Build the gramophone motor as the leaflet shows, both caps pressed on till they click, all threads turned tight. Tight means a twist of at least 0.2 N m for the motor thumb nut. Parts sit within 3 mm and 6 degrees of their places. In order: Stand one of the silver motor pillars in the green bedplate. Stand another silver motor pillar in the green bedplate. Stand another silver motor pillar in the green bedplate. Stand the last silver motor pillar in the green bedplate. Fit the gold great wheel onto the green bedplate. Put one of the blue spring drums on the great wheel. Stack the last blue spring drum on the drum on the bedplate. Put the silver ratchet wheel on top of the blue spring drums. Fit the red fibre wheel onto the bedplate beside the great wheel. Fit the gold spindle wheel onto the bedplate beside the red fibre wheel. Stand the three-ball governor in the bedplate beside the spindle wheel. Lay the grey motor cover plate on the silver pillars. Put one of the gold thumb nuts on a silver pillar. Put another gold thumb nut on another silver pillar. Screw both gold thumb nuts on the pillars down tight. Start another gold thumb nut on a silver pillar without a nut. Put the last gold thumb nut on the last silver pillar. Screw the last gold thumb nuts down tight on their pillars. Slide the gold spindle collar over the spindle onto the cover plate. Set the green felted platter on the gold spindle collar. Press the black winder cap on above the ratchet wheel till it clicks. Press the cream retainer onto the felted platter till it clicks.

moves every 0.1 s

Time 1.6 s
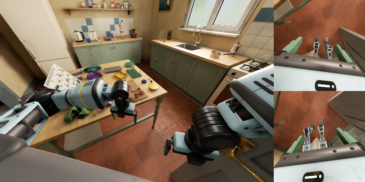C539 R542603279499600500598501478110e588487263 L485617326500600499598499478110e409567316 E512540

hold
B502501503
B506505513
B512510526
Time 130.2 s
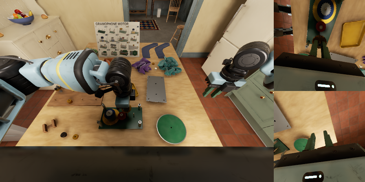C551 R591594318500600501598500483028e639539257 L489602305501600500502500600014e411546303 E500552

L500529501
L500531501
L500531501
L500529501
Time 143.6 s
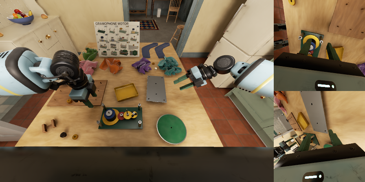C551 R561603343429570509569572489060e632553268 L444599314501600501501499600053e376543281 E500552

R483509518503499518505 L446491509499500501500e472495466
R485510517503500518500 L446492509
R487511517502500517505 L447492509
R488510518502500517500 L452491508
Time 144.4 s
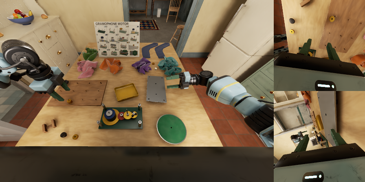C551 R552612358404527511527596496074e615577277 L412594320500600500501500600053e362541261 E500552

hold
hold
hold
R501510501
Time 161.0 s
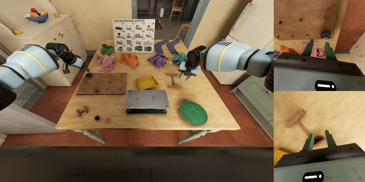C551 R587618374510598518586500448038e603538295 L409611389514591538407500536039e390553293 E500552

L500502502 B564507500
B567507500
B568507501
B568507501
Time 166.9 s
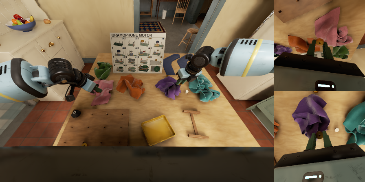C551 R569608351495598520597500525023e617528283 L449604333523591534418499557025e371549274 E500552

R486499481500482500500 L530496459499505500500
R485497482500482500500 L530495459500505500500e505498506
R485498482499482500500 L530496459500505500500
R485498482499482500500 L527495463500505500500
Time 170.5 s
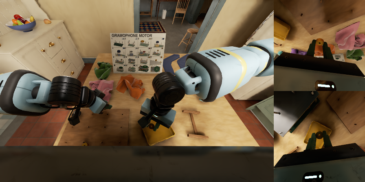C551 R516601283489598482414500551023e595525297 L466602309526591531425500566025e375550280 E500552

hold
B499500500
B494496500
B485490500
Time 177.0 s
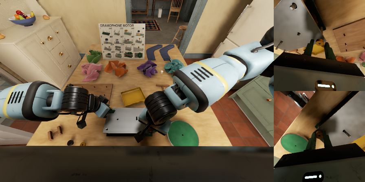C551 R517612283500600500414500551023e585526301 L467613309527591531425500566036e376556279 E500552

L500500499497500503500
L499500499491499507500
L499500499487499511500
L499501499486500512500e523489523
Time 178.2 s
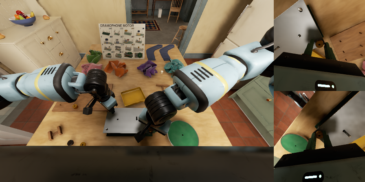C551 R517612283500600500414500551023e585526301 L466614308500600500424500565030e390552293 E500552

L500500500500500500494
hold
L500500500500500500494
hold
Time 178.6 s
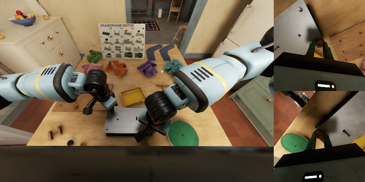C551 R517612283500600500414500551023e585526301 L466614309500600500424500565025e390552293 E500552

hold
hold
R500501500500522500490 L500500500500523500490
R500501500500544500500e499502500 L500500500500545501500
R500501500500552500500 L500500500500553501500
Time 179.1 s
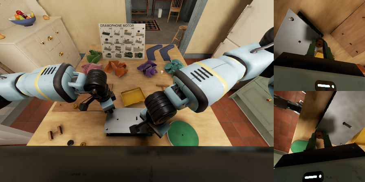C551 R517613284500600500443500582023e585526301 L466614309500600500459500591025e390551293 E500552

R500501500500553500500 L500500500499554501500
R500501500501553500500e501504501 L500500500499554501500e501493502
R500501500501553500500 L500500500500554501500
R500501500500553500500 L500500500500554501500
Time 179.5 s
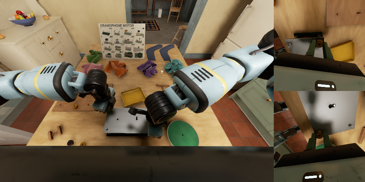C551 R517612283500600500519500598023e586528301 L466614308500600500538500593025e391549293 E500552

R500501500501553500500e499503500 L500500500500554501500
R500501500501553500500 L500500500499554501500
R500501500500553500500 L500500500499554501500
R500501500500552500500e502504501 L500500501499554501500
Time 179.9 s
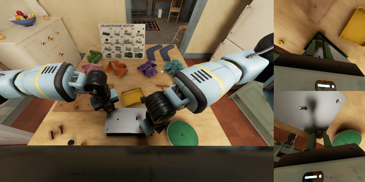C551 R517613284500600500584500555023e587531301 L466614309500600500593500536025e391548293 E500552

R500501500501552500500 L500500501499554501500e503493503
R500501500501553500500 L500500501500554501500
R500501500500553500500 L500500501500554501500
R500501500500553500500e501505500 L501500501500554501500
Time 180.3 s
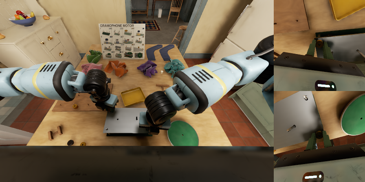C551 R517613284500600500598500479023e588532301 L466614308501600500590499457025e391545293 E500552

R500501500501553500500 L501500501500553501500
R500501500501553500500 L501500501500553501500
R500501500501549500500e500505501 L501500501501550501500e502494502
R500501500500530500500 L501500500501532501500
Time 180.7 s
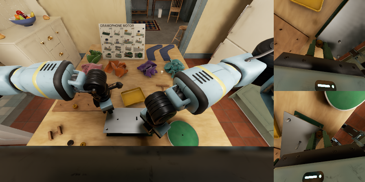C551 R517613284500600500558500419023e588534301 L465614308500600499537499407025e391543294 E500552

R500501500500511500500
hold
hold
R500501500500499500510 L501500500501500500510
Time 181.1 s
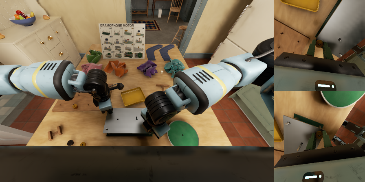C551 R517613283500600500555500416023e588534301 L466614308500600499533500406025e391543294 E500552

L501500500501500500508
hold
hold
hold
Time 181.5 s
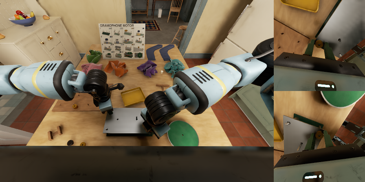C551 R517613283500600500555500416033e588534301 L466614308500600500533500406033e391543294 E500552

hold
R500500500500496500500 L500500500500496500500
R500499500500477500500 L500500500500477500500
R500499500500456500500 L500500500500456500500
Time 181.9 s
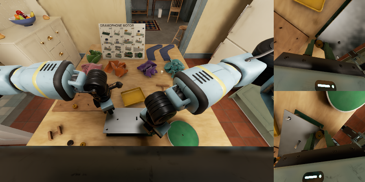C551 R517613283500600500573500432033e588534301 L466614308500600500554500416033e391543294 E500552

R500500500500447500500e497493500 L500500500500447499500
R500500500500445500500 L500500501500445499500e499502499
R500500500500445500500 L500500500500445500500
R500500500499445500500 L500500500500445500500
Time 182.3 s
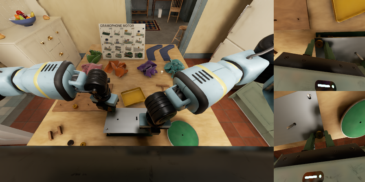C551 R517613284500600500600500507033e587532301 L466614308500600500599500483033e391545294 E500552

R500500500499445499500 L500501500501445499500
R500500500500445500500e497493500 L500500500501445499500e499503499
R500500500500445500500 L500500500500446499500
R500500500500445500500 L500500500500446500500
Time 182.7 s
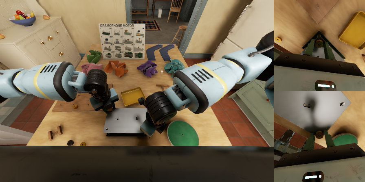C551 R517613284500600500561500579033e586529301 L466614309500600500579500561033e391547293 E500552

R500500500499445499500 L500500500500445500500
R500500500499445499500e497494500 L500500500501445499500e500503499
R500500500499445500500 L500500500501445499500
R500500500500445500500e499494500 L500500500500445499500
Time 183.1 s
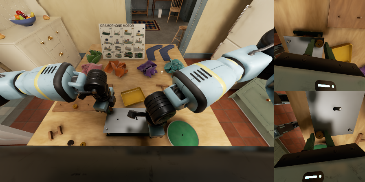C551 R517613284500600500483500599033e586528301 L466614308500600500508500600033e391549293 E500552

R500500500500445500500 L500501500500445500500e500504500
R500500500499445500500 L500500500500445500500
R500500501499445500500 L500499500501445500500
R501501500500445500500e499497500 L500501500500445500500
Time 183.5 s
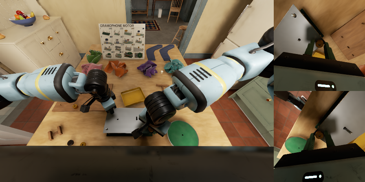C551 R517613284500600500416500554033e585526301 L466614308500600500432500573033e391551293 E500552

R500499500500445500500 L500500500500446499500e500504499
R500499500500445500500 L500500500501445499500
R499499501500445500500 L500499500501445500500
R500502499499445500500 L500502499500445500500e500506500
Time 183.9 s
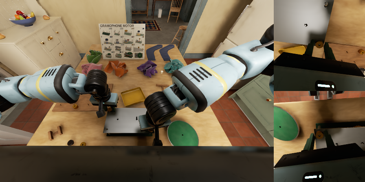C551 R517613284500600500403500474033e584524301 L466614308500600500400500499033e390554292 E500552

R500500500499445500500 L500500501501445500500
R501500500499445500500e498495499 L500500500500445499500
R500499500500446500500 L500500500500446499500
R500500500500446500500 L500500500500446500500e501504499
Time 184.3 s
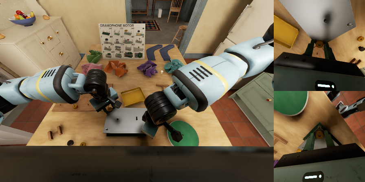C551 R517613283500600500454500411033e583523300 L466614308500600500433500426033e390556292 E500552

R500500500499445500500 L500500500500445500500
R500500500499449500500 L500500500501449500500
R500501500500468500500 L500501500500468500500
R500500500500488500500
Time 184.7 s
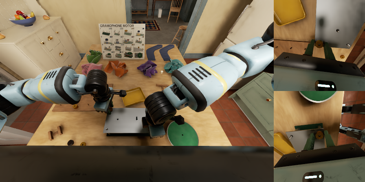C551 R517613284500600500512500401033e583523301 L466614309500600500486500401033e391559291 E500552

L500500500500498500500
R500500500500501500467 L500500500500500500467
hold
R500500500500500500500
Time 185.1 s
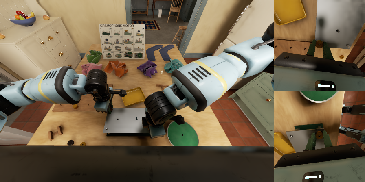C551 R517613284500600500512500401025e583523301 L466614309500600500486500401024e391559291 E500552

hold
R500500500500504500500 L500500500500504500500
R500500500500523500500e500499500 L500500500500523500500
R500500500500544500500 L500500500500544500500e499492502
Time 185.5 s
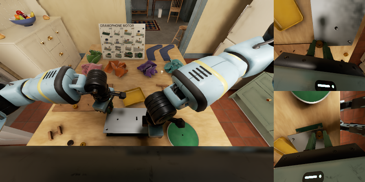C551 R517613283500600500488500401025e583522300 L466614308500600500463500407024e391558291 E500552

R500500500501553500500 L500500500500553500500
R500500500501555500500 L500500500500555501500
R500500500501555500500e499501500 L500500500500555501500
R500500501501555500500 L500500500499555501500
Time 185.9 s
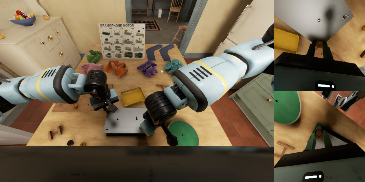C551 R517613283500600499419499442025e584523301 L466614308500600500407500464024e390556292 E500552

R500500501501555500500 L500500500499555501500e501492502
R500500501501555499500 L500500500500555501500
R500500501501555499500e500503501 L500500500500555501500
R500500501501555499500 L500500500500555501500
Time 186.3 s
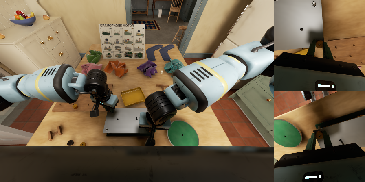C551 R517613283499600499402500521025e585525301 L466614308500600500411500545024e390553292 E500552

R500500501501556499500e499501500 L501500500500555501500e501493502
R501500501501555499500 L501500500500555501500
R501500501501555499500 L501500500500555500500
R501500501501555499500e501503501 L501500500500555500500
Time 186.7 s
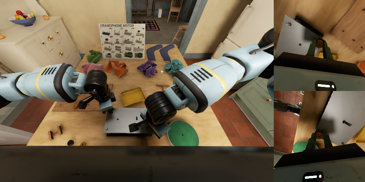C551 R517613283500600500449500586025e586527301 L466614308500600500472500596024e391551293 E500552

R501500500501555499500 L501500500500555501500e501492502
R501500500501555499500 L501499500500555501500
R501500500500555500500 L500500500499555501500
R501500500501556500500e501503500 L500500500499555500500
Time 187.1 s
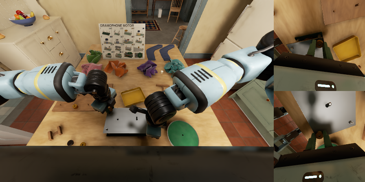C551 R517613284500600500530500595025e586529301 L466614308500600500553500585023e391548293 E500552

R501500500501555500500 L500500500499555500500
R501500500501555500500 L500500500500555501500
R501500500501555500500e501503500 L501500500500555501500e502494502
R501500499501555500500 L501499500499555501500
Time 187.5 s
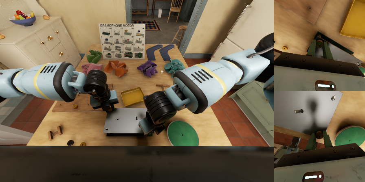C551 R517613284500600500591500542025e587531301 L466614308501600500598499518023e391547293 E500552

R500500499501555499500 L501499500499555501500
R500500499500555499500e500504501 L501500500500555501500
R500500499500555500500 L501500500500555501500
R500500499501555500500e501504500 L501500500500555501500e502493502
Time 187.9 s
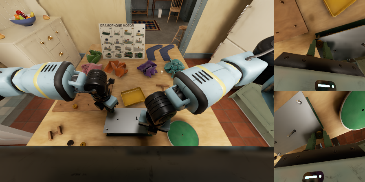C551 R517613284500600500592500461025e588533301 L466614308500600499580499440023e391545294 E500552

R500500499501555500500 L501499500500555501500
R500500499500551500500e500504500 L501499500500552501500
R500500499500532500500 L501499500501533500500
R499500499500511500500
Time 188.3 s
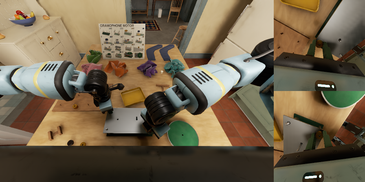C551 R517613284500600500555500416025e588535301 L466614308500600500532500405023e392543294 E500552

hold
hold
R500500500500500500510 L501499500500500500510
R500500500500500500508
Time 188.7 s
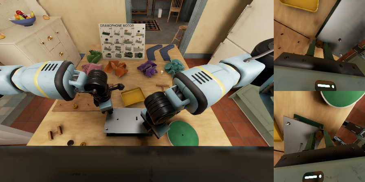C551 R517613284500600500554500416034e588535301 L466614308500600499531500405033e392543294 E500552

hold
hold
R500500500500487500500 L499501500501487500500
R500500500500465500500 L499501500501465500500
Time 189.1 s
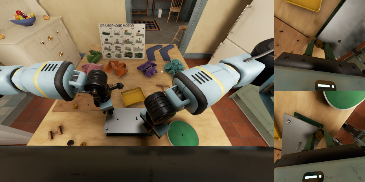C551 R517613284500600500566500425033e588535301 L466614308500600500545500411033e392544294 E500552

R500500499499450500500e498494500 L500500500500450499500e499502499
R500500500499446500500 L500499501500446499500
R499500501499446500500 L500500501500445499500
R500500500499445500500e498494500 L500501500500445500500
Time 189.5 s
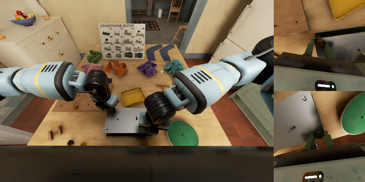C551 R517613284500600500600500496033e587533301 L466615309500600500596500472033e391545294 E500552

R500500500500445500500 L500500500500445500500
R500500500500445500500 L500499500501445499500e498502499
R500500500499445500500 L500500500501445499500
R500499500499445500500e499493500 L500500500500445500500
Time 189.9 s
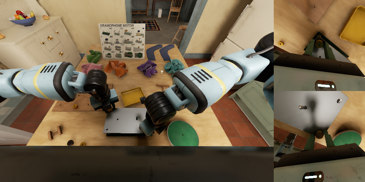C551 R517613283500600500570500571033e587530301 L466614308500600500585500552033e391547293 E500552

R500499500500445500500 L500500500500445500500
R500500500500445500500 L500500499500446500500e500503499
R500500500499445500500 L500500500501445499500
R500501500499445500500 L500500500501445499500
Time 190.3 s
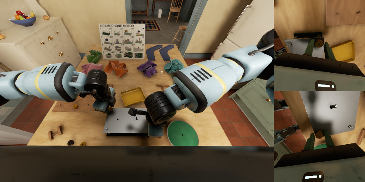C551 R517613284500600499494500600033e586528301 L466615309500600500519500598033e391549293 E500552

R500501500500445500500e497496500 L500501499500445499500e501504500
R500499500500445500500 L500500500500445500500
R500499500500445500500 L500500500500446500500
R500500500500445500500e498496500 L500500500501445500500
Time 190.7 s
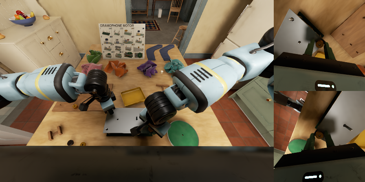C551 R517613283500600500422500563033e585526301 L466614308500600500441500581033e391551293 E500552

R500500500500445500500 L500500501501445500500
R500500500500445499500e497495499 L500500500500445499500e500503499
R500500501499445500500 L500499500501445499500
R500500500499445500500e497494499 L500501500500445500500
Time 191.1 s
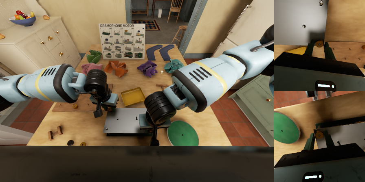C551 R517613284500600500401500485033e584525301 L466614308500600500401500510033e390553292 E500552

R500501500499445500500 L500501500500445500500
R500500500500445500500 L500499500501445499500
R500500500500445500500 L500500499501446499500e499505499
R500499500500445500500e497494499 L500500500500445500500
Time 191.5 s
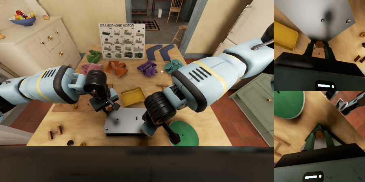C551 R517613283500600500445500417033e583523301 L466614308500600500425500434033e390556292 E500552

R500500500499445500500 L500500500500445500500
R500500500499445500500 L500500500500445499500
R501501499499458500500 L500502499500458499500
R500499500500480500500 L500500501500479500500
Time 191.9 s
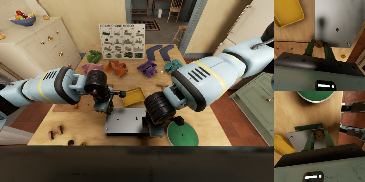C551 R517614284500600500510500400033e583523301 L466615308500600500484500401033e390559291 E500552

R500500500500495500500
hold
R500500500500500500467 L500499500500501500467
hold
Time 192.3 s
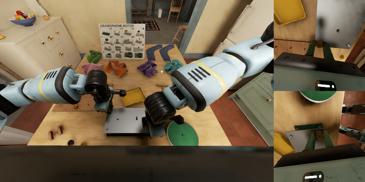C551 R517614284500600500512500401025e583523301 L466615309500600500486500401025e391559291 E500552

hold
L500500500
R500500500500513500500 L500500500500512500500
R500500500500535500500e500499500 L500500500500534500500
